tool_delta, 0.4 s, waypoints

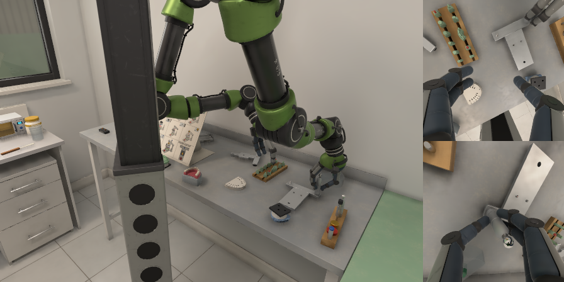R 413 588 891, -26 96 5, -94 -26 20, 11, tips 0 -15 145, 12 14 146, -12 14 146. L 214 488 944, 26 97 0, 31 -9 -94, 69, tips 0 44 145, 12 -43 147, -12 -43 147. Base. Camera 639, 0 41 91, 100 0 0

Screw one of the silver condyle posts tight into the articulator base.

R504501500500471609489t500509497i500494498m500493498 L500500500500500500501t500500500i500500499m500500499
